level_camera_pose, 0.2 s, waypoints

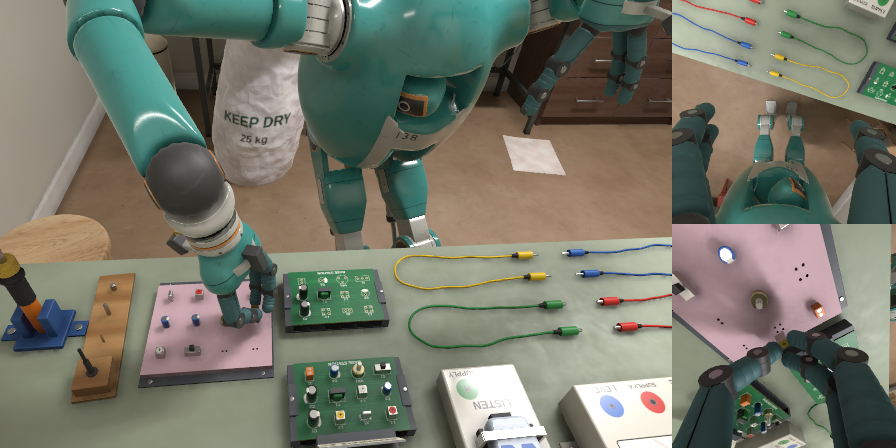R -73 501 373, 23 97 9, 30 -16 94, 1, tips 0 -10 145, 12 11 147, -12 5 145. L 326 250 536, 0 100 0, -93 0 -37, 126, tips 0 75 145, 12 -74 147, -12 -74 147. Camera 547, 4 68 74, 100 -7 0
R482625343523597509530484594001t500500500i500500500m500500500 L582563384500600500407500463126t500500500i500500500m500500500

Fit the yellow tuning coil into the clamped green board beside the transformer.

R502619346524596511539480590000t500503499i500495498m500500501
